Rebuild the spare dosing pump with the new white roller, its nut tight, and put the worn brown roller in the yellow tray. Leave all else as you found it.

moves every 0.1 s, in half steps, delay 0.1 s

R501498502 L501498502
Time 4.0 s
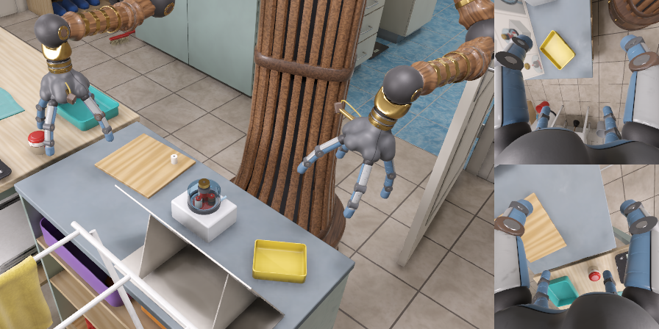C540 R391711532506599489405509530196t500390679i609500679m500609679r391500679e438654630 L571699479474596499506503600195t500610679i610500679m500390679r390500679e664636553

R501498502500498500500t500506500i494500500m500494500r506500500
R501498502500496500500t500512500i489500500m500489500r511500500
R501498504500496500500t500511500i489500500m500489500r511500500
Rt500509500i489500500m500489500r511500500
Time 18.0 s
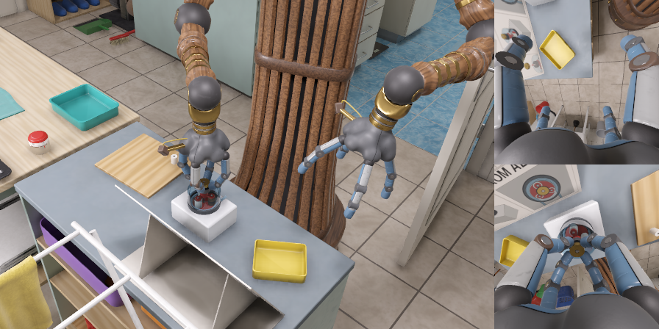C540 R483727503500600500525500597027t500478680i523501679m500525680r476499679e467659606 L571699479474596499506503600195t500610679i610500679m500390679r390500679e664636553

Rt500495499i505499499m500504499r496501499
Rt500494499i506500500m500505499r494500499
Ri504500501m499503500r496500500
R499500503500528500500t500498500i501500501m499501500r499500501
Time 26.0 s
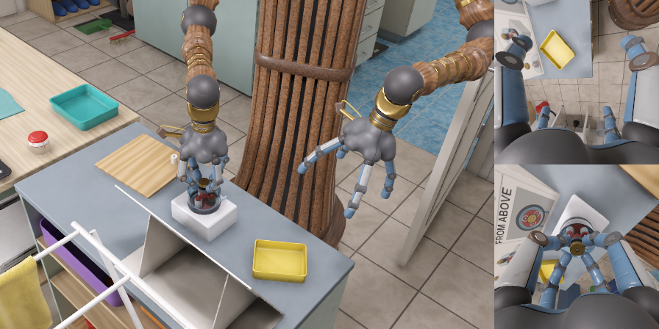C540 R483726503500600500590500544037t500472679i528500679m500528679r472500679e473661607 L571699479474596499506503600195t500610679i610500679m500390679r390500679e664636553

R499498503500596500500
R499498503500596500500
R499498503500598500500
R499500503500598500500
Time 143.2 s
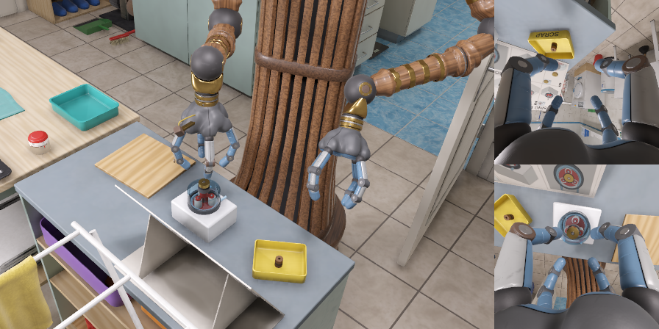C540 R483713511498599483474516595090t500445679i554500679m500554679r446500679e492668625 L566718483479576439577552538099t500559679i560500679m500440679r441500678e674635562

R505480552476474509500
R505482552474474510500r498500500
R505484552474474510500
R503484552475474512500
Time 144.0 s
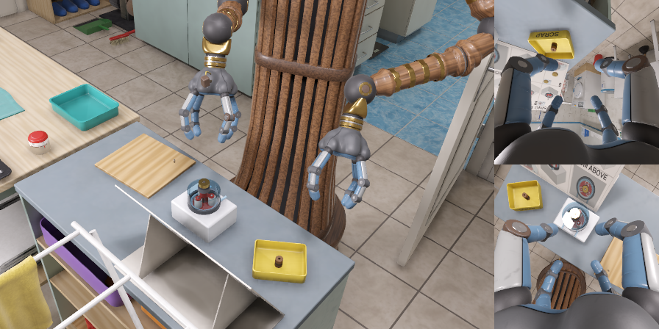C540 R485705531495584446437539567100t500441679i560500678m500560679r440500679e496667671 L566718483479576439577552538099t500559679i560500679m500440679r441500678e674635562

R503492542480484514500
R501494532483488511500
R501496519490492506500
hold
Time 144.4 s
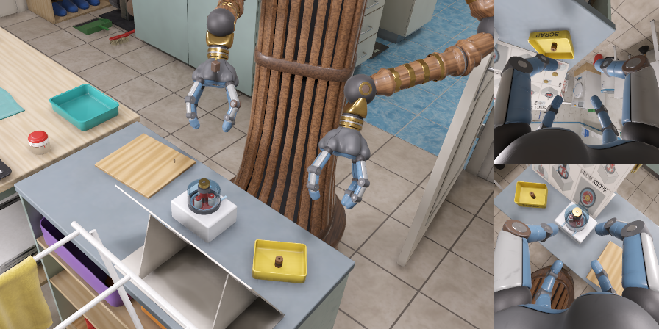C540 R485703538495577436427541555100t500441679i560500678m500560679r440500679e497662686 L566718483479576439577552538099t500559679i560500679m500440679r441500678e674635562

hold
hold
hold
hold
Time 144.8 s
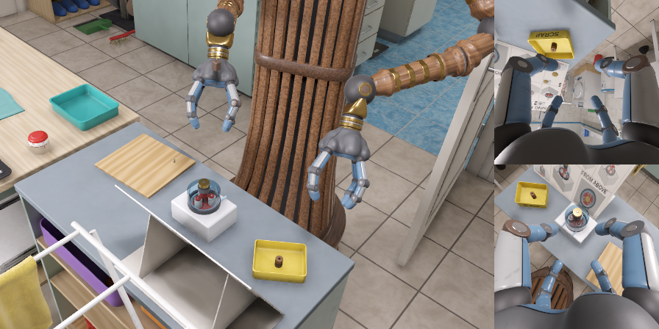C540 R485704538495577436427541555100t500441679i560500678m500560679r440500679e497662686 L566718483479576439577552538099t500559679i560500679m500440679r441500678e674635562

hold
hold
hold
hold
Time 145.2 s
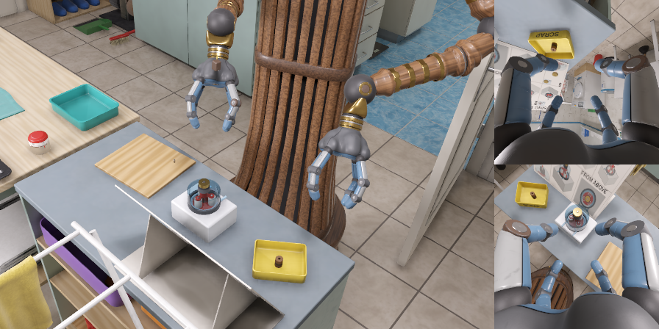C540 R485704538495577436427541555100t500441679i560500678m500560679r440500679e497662686 L566718483479576439577552538099t500559679i560500679m500440679r441500678e674635562

hold
hold
hold
hold
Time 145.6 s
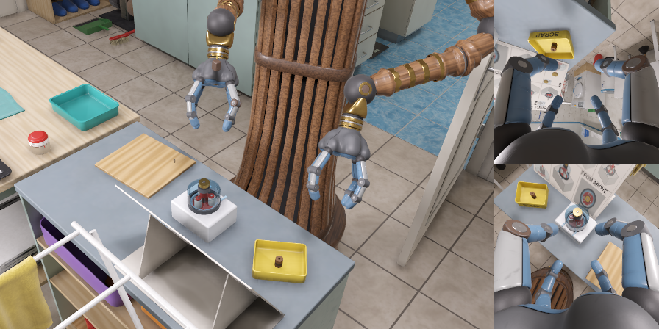C540 R485704538495577436427541555100t500441679i560500678m500560679r440500679e497662686 L566718483479576439577552538099t500559679i560500679m500440679r441500678e674635562

done
